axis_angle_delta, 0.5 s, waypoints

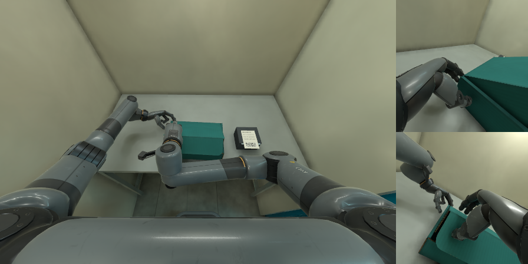R 453 118 183, 37 12 -92, 93 -6 37, 53, tips 17 10 124, 27 79 124, 6 79 124, -13 40 67. L 609 164 70, -42 -67 -61, -83 55 -4, 51, tips 17 -13 124, 27 -81 125, 6 -80 124, -13 -40 67. Base. Head 0 54. Camera 122 0 678, 58 0 -81, 0 -100 0

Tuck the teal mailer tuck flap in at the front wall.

right position: 1.7 -0.1 -1.2; rotation: -0.25 -0.97 0.06 1.8; gripper: 3.7; thumb: 0.0 0.7 -0.1; index: 0.0 0.0 0.0; ring: 0.0 0.0 0.0
left position: 0.0 0.0 0.0; rotation: 0.18 0.50 -0.85 0.1; gripper: 5.0; thumb: 0.0 -0.1 0.0; index: 0.0 0.2 -0.1; middle: 0.0 0.0 0.0; ring: 0.0 0.0 0.0
base: 0.0 0.0 0.0
